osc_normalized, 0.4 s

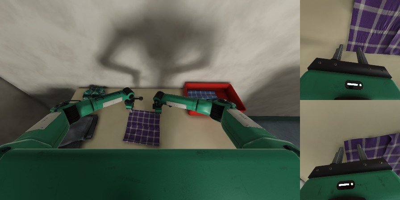R 553 -65 29, -3 0 -100, -100 3 3, 44. L 590 160 29, -4 0 -100, -99 13 4, 44. Base. Head 0 54. Camera 129 1 816, 58 0 -82, 0 -100 0

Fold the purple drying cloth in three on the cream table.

[0.025, -0.014, -0.085, 0.000, 0.000, 0.000, 0.20, -0.014, 0.023, -0.086, 0.000, 0.000, 0.000, 0.20, 0.000, 0.000, 0.000, 0.000, 0.000]
